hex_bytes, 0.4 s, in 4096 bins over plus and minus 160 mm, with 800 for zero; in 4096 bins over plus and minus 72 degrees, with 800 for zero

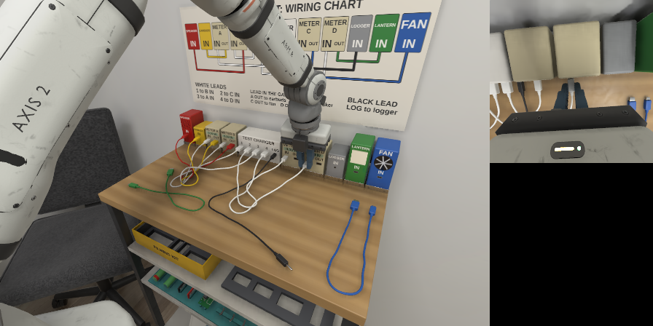R 147 347 589, 12 97 22, 86 1 -50, 12. Base. Camera 398, -2 50 87, 100 5 0

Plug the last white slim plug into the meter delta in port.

85A7FF814800800800FFF800800800
